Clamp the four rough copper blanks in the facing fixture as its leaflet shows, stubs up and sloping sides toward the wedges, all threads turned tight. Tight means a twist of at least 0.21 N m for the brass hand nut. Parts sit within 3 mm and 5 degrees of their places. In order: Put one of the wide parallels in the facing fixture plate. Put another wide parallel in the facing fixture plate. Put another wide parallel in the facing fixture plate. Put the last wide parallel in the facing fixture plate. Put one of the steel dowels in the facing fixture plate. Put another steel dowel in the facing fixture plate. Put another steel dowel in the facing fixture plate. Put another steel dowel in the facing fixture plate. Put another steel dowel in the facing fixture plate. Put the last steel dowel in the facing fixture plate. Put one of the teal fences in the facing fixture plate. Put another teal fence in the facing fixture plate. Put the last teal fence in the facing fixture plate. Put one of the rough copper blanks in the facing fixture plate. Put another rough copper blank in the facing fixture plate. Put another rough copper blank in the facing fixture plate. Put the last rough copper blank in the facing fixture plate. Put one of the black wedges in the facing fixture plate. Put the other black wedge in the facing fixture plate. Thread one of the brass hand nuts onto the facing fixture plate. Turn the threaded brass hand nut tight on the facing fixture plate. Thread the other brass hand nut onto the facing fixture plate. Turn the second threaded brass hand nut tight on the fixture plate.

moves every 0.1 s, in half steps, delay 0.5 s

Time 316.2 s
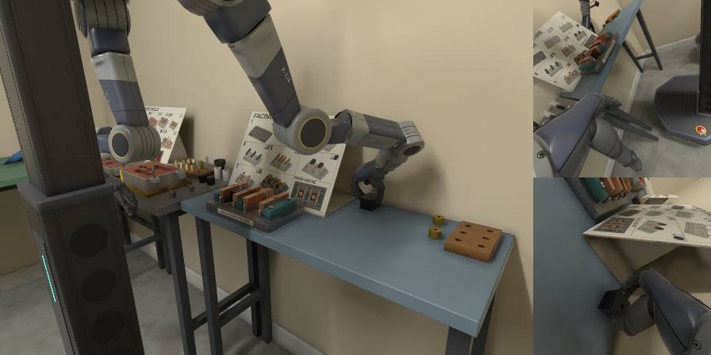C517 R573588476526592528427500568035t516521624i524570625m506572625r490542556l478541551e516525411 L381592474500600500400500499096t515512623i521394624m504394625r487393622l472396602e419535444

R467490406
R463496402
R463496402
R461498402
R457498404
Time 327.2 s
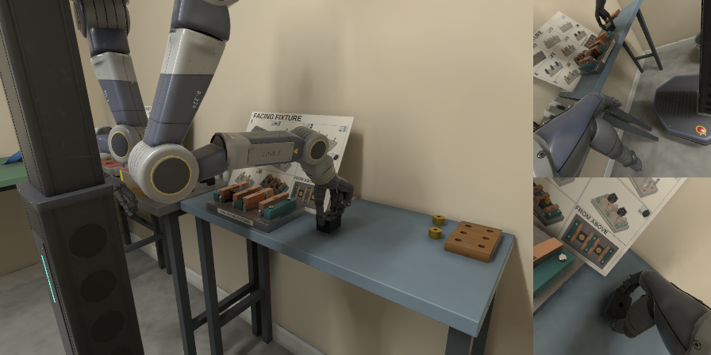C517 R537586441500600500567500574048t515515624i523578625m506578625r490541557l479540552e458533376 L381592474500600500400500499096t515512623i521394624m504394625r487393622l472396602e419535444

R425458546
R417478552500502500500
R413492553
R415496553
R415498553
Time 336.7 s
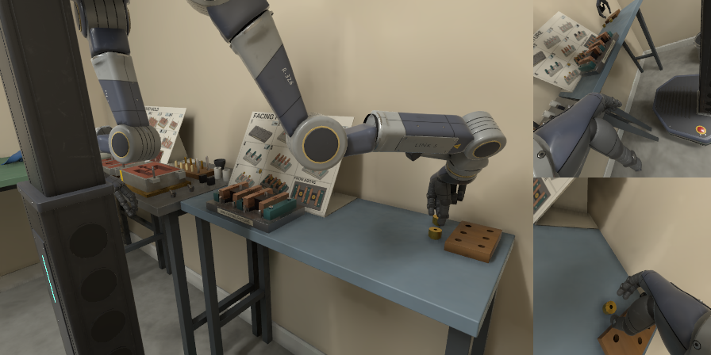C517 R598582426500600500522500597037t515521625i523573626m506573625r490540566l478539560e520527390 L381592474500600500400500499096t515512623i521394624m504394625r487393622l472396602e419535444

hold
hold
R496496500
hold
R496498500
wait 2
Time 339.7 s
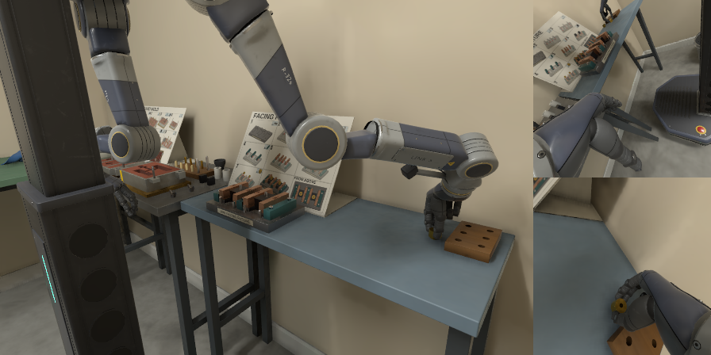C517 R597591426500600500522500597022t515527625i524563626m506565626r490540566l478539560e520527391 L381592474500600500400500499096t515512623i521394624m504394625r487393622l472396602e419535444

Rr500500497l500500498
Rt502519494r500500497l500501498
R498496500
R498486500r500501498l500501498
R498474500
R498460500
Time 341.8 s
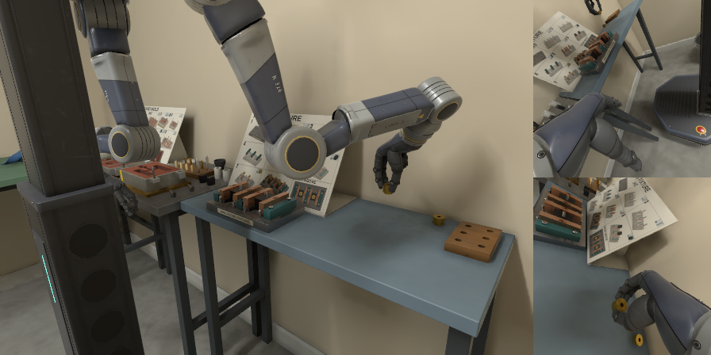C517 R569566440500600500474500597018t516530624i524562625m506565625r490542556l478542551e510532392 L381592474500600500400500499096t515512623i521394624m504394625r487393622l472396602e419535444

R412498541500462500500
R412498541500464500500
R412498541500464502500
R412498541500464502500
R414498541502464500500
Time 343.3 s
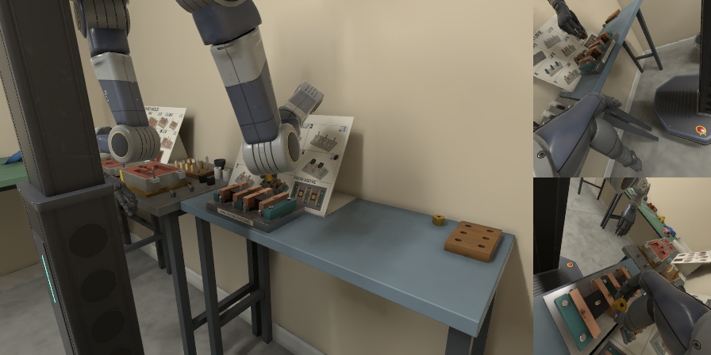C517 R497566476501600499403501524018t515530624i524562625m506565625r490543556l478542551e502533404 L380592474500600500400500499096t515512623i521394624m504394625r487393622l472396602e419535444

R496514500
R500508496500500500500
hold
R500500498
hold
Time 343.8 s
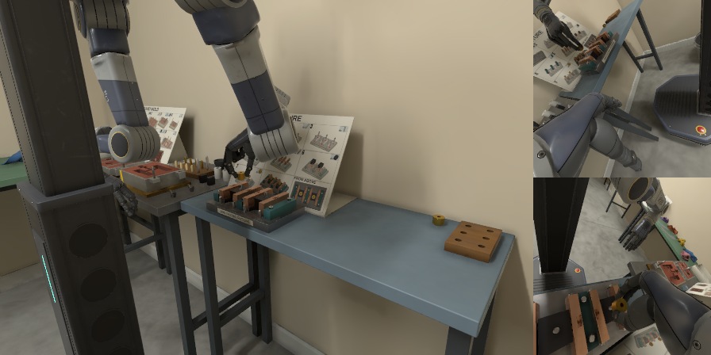C517 R477569485501600499400501497018t515530624i524562625m506565625r490543556l478542551e503529415 L380592474500600500400500499096t515512623i521394624m504394625r487393622l472396602e419535444

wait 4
R500498498
R502498496
hold
hold
hold
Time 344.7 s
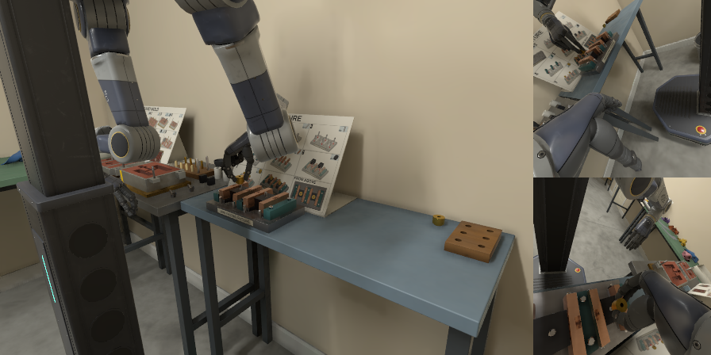C517 R477571485501600499400500497018t515530624i524562625m506565625r490543556l478542551e502529416 L380592474500600500400500499096t515512623i521394624m504394625r487393622l472396602e419535444

R500502496502500500500
R500504496504498498500
R500504496
R498504496
R498504496
R500504498
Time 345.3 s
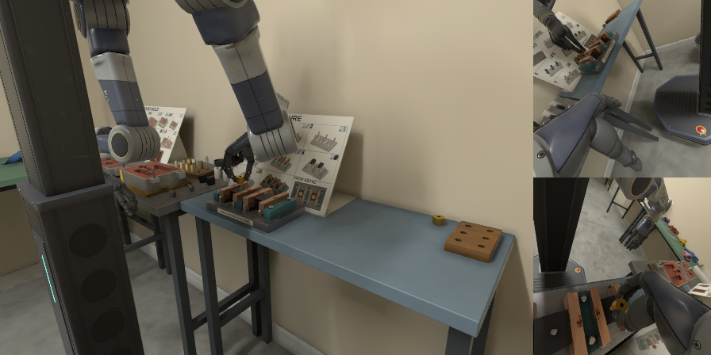C517 R477571485500600499400500497018t515530624i524562625m506565625r490543556l478542551e502529415 L380592474500600500400500499096t515512623i521394624m504394625r487393622l472396602e419535444

R500508498
R500510498
R500506498
R500504498
hold
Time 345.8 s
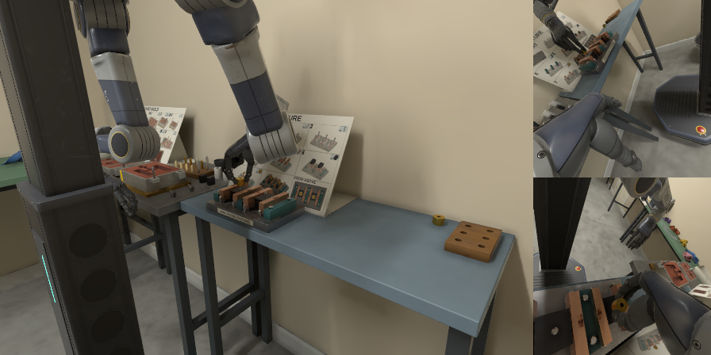C517 R477573485501600501400501496018t515530624i524562625m506565625r490543556l478542551e502530414 L380592474500600500400500499096t515512623i521394624m504394625r487393622l472396602e419535444

R500502498t500519494
hold
hold
hold
R500502498500502502500t500521493i498489496m500490496
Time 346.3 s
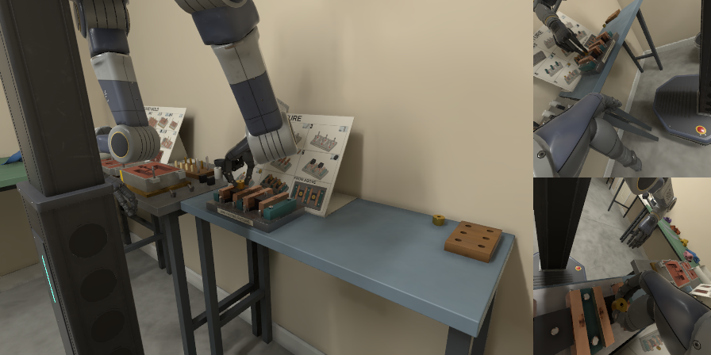C517 R477575485501600501400501496018t515530624i524562625m506565625r490543556l478542551e502530414 L380592474500600500400500499096t515512623i521394624m504394625r487393622l472396602e419535444

R500502498498510502500m500489496
R500502498498542500500
R500502498500576500500t501522492
R500502498502594500500
R500502498500598500500
R500502498500598500500
R500502498500596498500t503521493
R500502498500594498500
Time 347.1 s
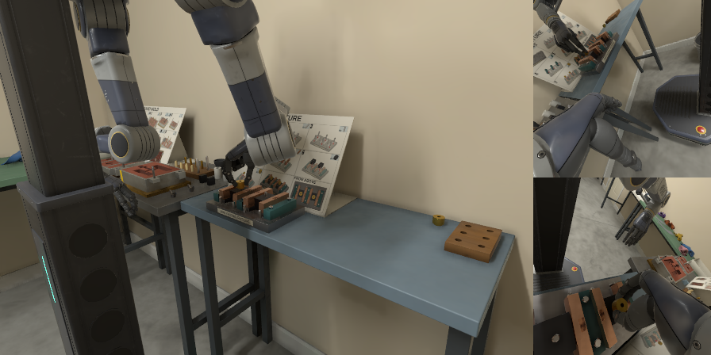C517 R477575485500600499400500510018t514530624i523561625m506565625r490543556l478542551e500532411 L380592474500600500400500499096t515512623i521394624m504394625r487393622l472396602e419535444

R500502498500594500500
R500502496500590500500
R500502496500586498500
R500502496500584498500
R500502496500584500500
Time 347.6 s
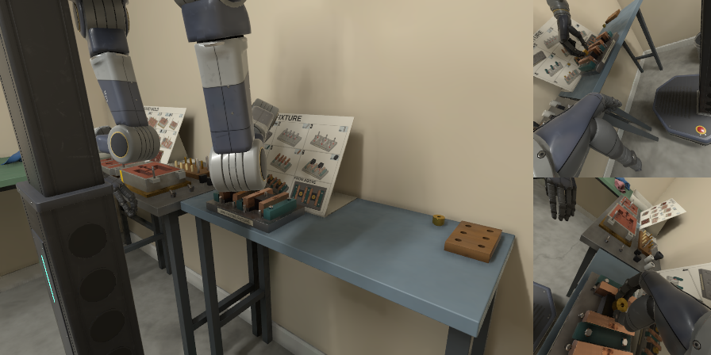C517 R477575485500600500446500584018t514531624i523561625m506566625r490543556l478542551e486538390 L380592474500600500400500499096t515512623i521394624m504394625r487393622l472396602e419535444

R500502496500586500500
R500502496500592500500
R500502496498596500500
R500502496498598500500
R500502496498582500500
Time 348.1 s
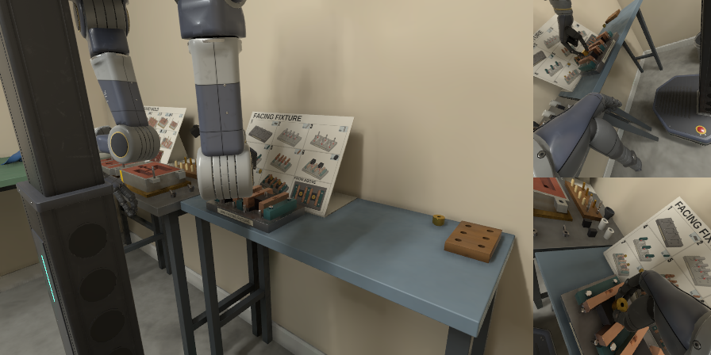C517 R476575485500600500526500597018t514531624i524562625m506566625r490543556l478542551e482538383 L380592474500600500400500499096t515512623i521394624m504394625r487393622l472396602e419535444

R498500496498542500500
R498500494498512500500
hold
hold
R500502494500498500500t502513496i499493498m500492497
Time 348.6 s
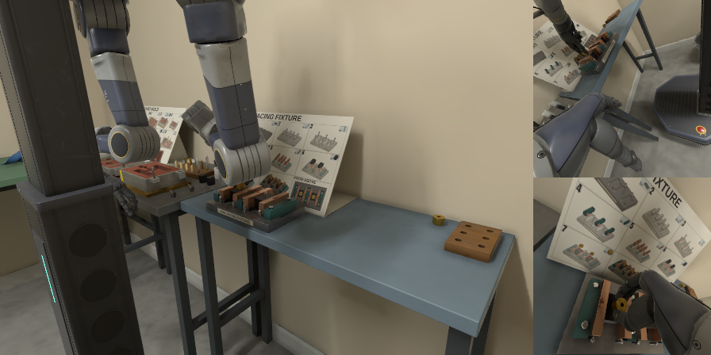C517 R476575486500600501591500542018t515531624i524562625m506565625r490543556l478542551e487536404 L380592474500600500400500499096t515512623i521394624m504394625r487393622l472396602e419535444

R502500494500490500500t500502500i500499500m500499500
R502500494500452502500t500499500i500501500m500501500
R500502496500414502500t499498500i500503500m500503500
R500500496500400500500t499497500i500503500m500504500
R500498496502402500500t499496500i500505500m500505500r500499501l500499501
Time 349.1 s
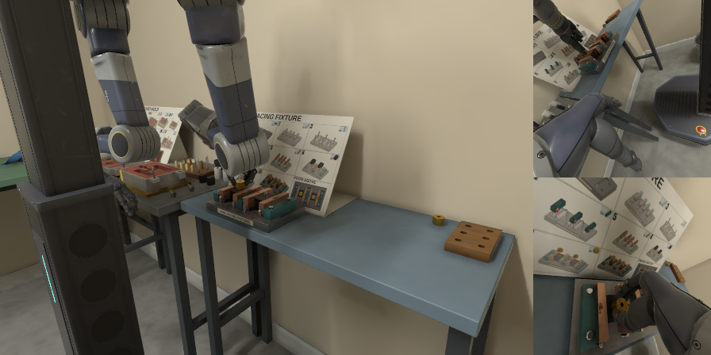C517 R477575486500600500597500524018t515531624i524562625m506566625r490543556l478542551e486534410 L380592474500600500400500499096t515512623i521394624m504394625r487393622l472396602e419535444

R498498498502406500500m500502500r500499502l500500503
R500496500504412500500i499503499r500498506l500499503
R502494500504414500500r500499504l501497504
R502494500504416500500i500501500r500497504l501498505
R502496500504416500500i500500501r500498503l500500503
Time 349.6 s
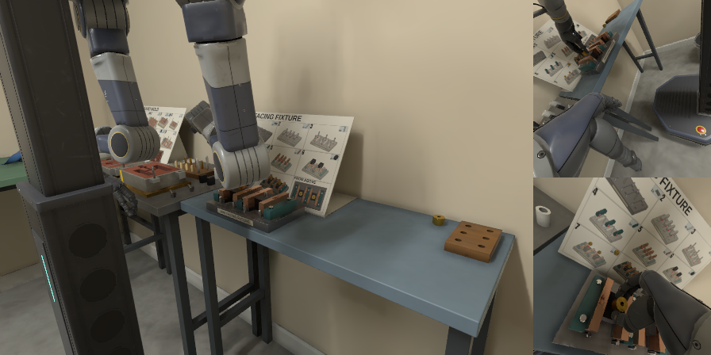C517 R477576485500600498572501569025t515527624i524566626m506568625r490543556l478542551e487537395 L380592474500600500400500499096t515512623i521394624m504394625r487393622l472396602e419535444

R502498500502410500500r500499503l500501503
R502498500502404500500i500499500l500500502
R502498500502400502500r500500502
R502498498500396502500r500501502
R502498498500396500500e573474586
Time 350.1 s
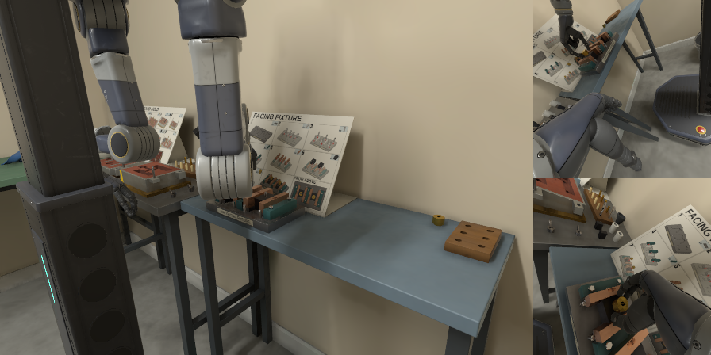C517 R476576485500600499496501600031t515524624i523570625m506570625r490540561l479539556e482538383 L380592474500600500400500499096t515512623i521394624m504394625r487393622l472396602e419535444

R500498498500396500500
R502498496500396500500
R502498498500396500500
R502498498500396500500
R500498498500396500500
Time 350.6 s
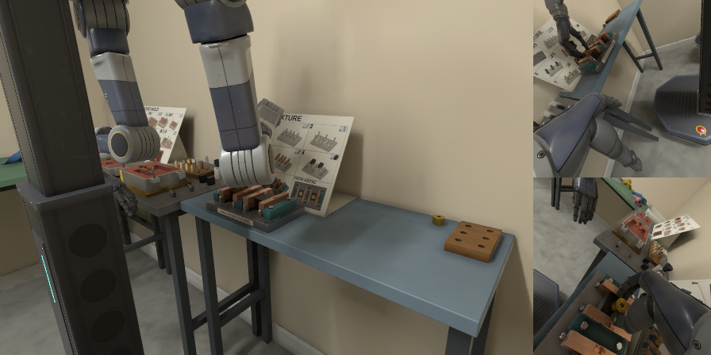C517 R477575485500600500418500557031t515524624i524570625m506570625r490539565l478539559e492536398 L380592474500600500400500499096t515512623i521394624m504394625r487393622l472396602e419535444

R500498500500396500500
R500498500500396500500
R500498498500428500500
R500498498500472500500
hold
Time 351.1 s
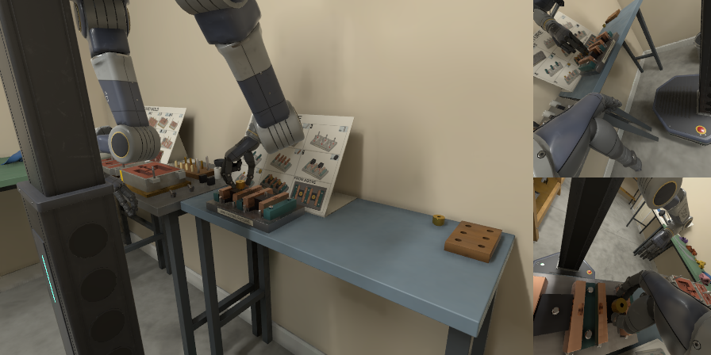C517 R477575485500600500408500462031t515524624i524570625m506570625r490540566l478539559e506524423 L381592474500600500400500499096t515512623i521394624m504394625r487393622l472396602e419535444

R502500496500500500500
hold
Rt500502500i500498500m500499500
R498500498t500505500i500495500m500495500
R498500498500502500500t500505500i500495500
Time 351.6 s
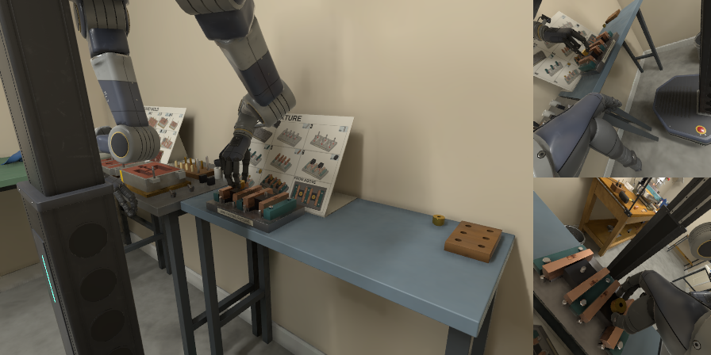C517 R477575485500600500456500410031t515524624i524570625m506570625r490540566l478539559e502513439 L380592474500600500400500499096t515512623i521394624m504394625r487393622l472396602e419535444

Rt500505500i500495500m500495500
R500500496500502500500t500503499i500499499m500500499
R500500496500504500500t501510497i499497498m500497498r500500498l501500498
R500500496500506500500t501517495i499494498m500494498r500500497
R498500496502534500500t502520494i499492498m500492498r500500497l501501497
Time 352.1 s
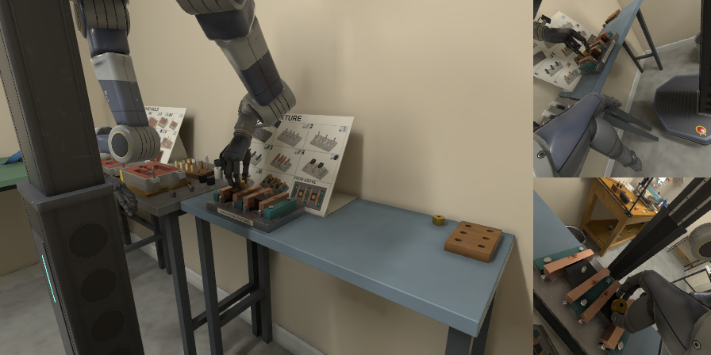C517 R477575485500600500456500410027t515526624i524568625m506569625r490540566l478539559e502513439 L380592474500600500400500499096t515512623i521394624m504394625r487393622l472396602e419535444

R498498496502574500500t502521493i499491498m500492497r500500497
R498498496500598500500r500500497l501500498
R498500496500604500500t502522492i499491497m499490496r500500497l500500498
R498498496500604500500t503522493r500500497l500500498
R496498496500604500500t503521493l500500498
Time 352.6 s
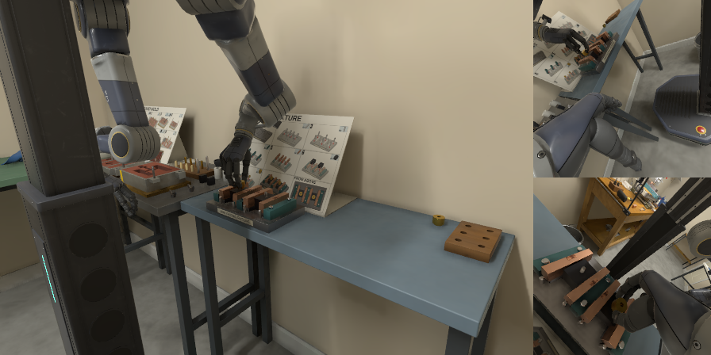C517 R477576485500600500453500412020t515529624i523564624m506565624r490540564l479539558e502513439 L380592474500600500400500499096t515512623i521394624m504394625r487393622l472396602e419535444

R496498498502604500500i498492498m500491497r500501497l500501498
R496498498502604500500t503520494i498493498l500501498
R498498498500606500500
R498500500500606500500t503518495i499493498m500492497r499501499l500501498
R498500500500602498500t503516495i499494498m500492497
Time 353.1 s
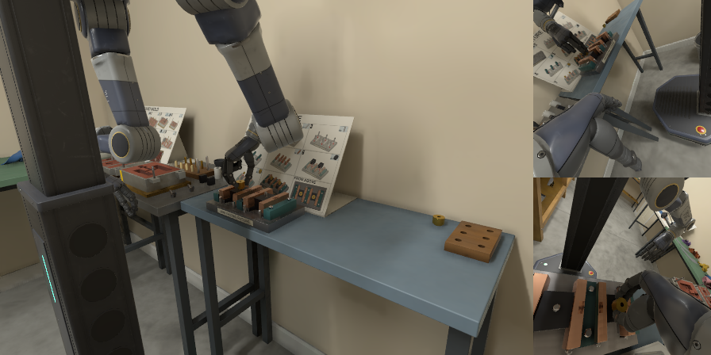C517 R477576485500600500403500478018t514530624i524562624m506564624r490540560l479540555e504527420 L381592474500600500400500499096t515512623i521394624m504394625r487393622l472396602e419535444

R498498500500600498500t503515495m500493497r499501499
R498498500502596498500t503514496r500502499
R498498498502588498500t502513496i499494498
R498498498502584498500t502515495
R498500498500584498500t502516495i499492498m500491497
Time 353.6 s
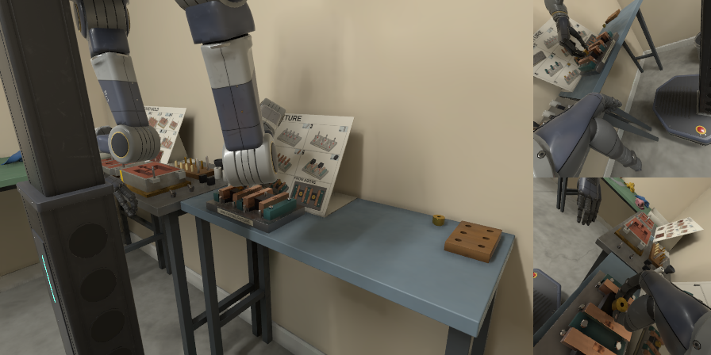C517 R477576485499600499429500570019t515530624i523562625m506565625r490541557l478541552e490537394 L380592474500600500400500499096t515512623i521394624m504394625r487393622l472396602e419535444

R498500500500584500500t502517495
R500498500500586498500t502518494i498491497m499490496
R500498500500590498500
R500498500500596498500t502517494
R502498498500602500500
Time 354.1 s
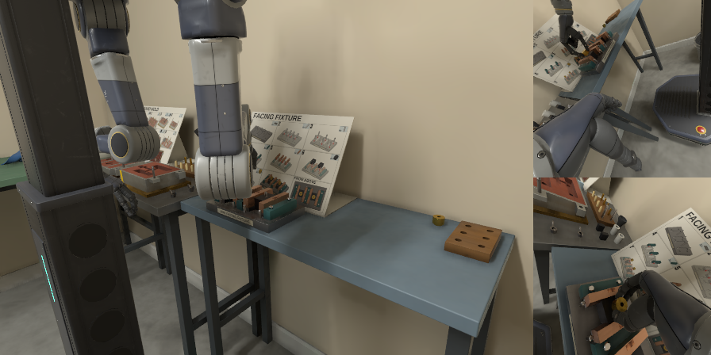C517 R477576485500600500509500600019t515530624i524563625m506565625r490543556l478542551e482538383 L380592474500600500400500499096t515512623i521394624m504394625r487393622l472396602e419535444

R502498498500584500500t502519494
R500496498498542500500
R500496496
R500496496500502500500
hold
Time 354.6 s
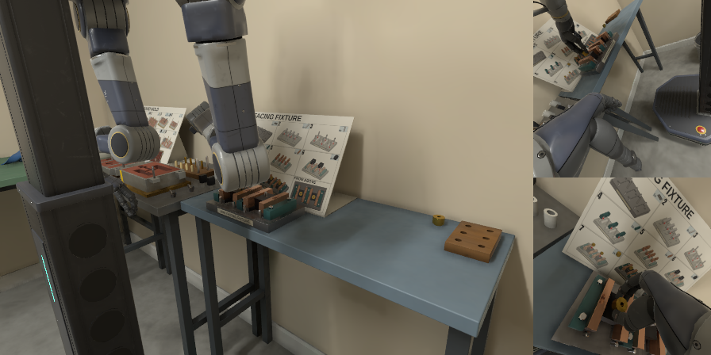C517 R477576485500600500581500559019t515530624i523563625m505565624r490543556l478542551e488537398 L380592474500600500400500499096t515512623i521394624m504394625r487393622l472396602e419535444

hold
R500498496500498500500t501511497i499495499m500495498
R500498496500490500500t500501500i500499500m500499500
R500498496500454500500t500499500i500501500m500501500
R500500496500416502500t500497500i500502500m500503500
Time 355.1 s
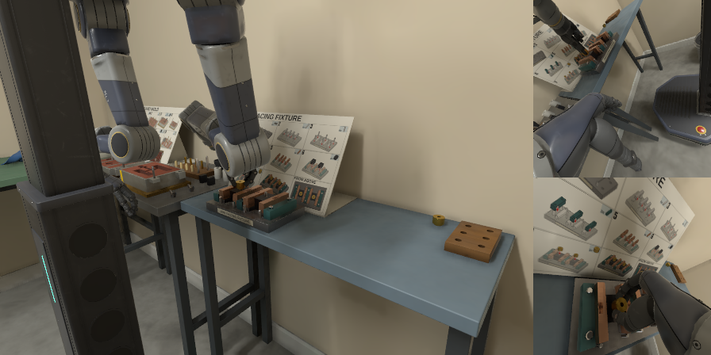C517 R477576485500600500597500524019t516530624i523563625m505564624r490543556l478542551e487534410 L380592474500600500400500499096t515512623i521394624m504394625r487393622l472396602e419535444

R500500496500402502500t499497500i500504500m500504500
R498498496502402500500
R498498496502406500500m500501500
R498498498502412500500t500499500r500499501l500500501
R500498500504416500500t500499500i500501500r500498503l500499504
